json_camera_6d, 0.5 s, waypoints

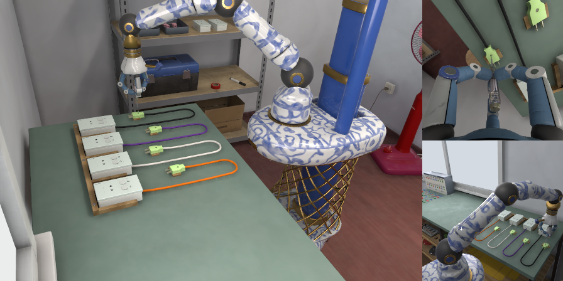R -271 -165 1329, -2 85 52, -61 40 -68, 6, tips 0 -9 131, 9 6 130, -12 7 130. Base. Camera 686, 5 -84 -54
{"arm": {"position": [-0.271, -0.165, 1.329], "rotation": [0.793, 0.332, -0.510, -0.608, 0.403, -0.684], "gripper": 0.006, "thumb": [0.000, -0.009, 0.131], "index": [0.009, 0.006, 0.130], "middle": [-0.012, 0.007, 0.130]}, "base": [0.000, 0.000, 0.000]}

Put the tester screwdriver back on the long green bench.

{"arm": {"position": [-0.268, -0.172, 1.316], "rotation": [0.866, 0.273, -0.419, -0.500, 0.449, -0.741], "gripper": 0.006, "thumb": [-0.002, 0.001, 0.124], "index": [-0.015, 0.002, 0.111], "middle": [0.014, -0.008, 0.103]}, "base": [0.000, 0.000, 0.000]}
